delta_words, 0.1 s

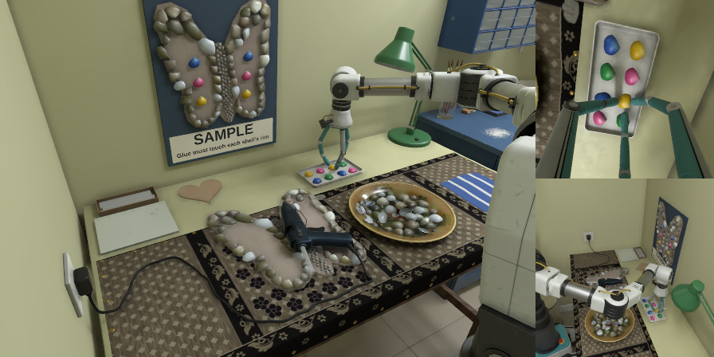R 235 624 1129, 0 100 0, -17 0 98, 26, tips 0 -20 200, 17 11 200, -15 9 199. Base. Camera 645, 0 52 85, 100 0 0

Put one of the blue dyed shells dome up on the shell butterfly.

R up 17 open 7t500498500i502501500m495503500 B500500500
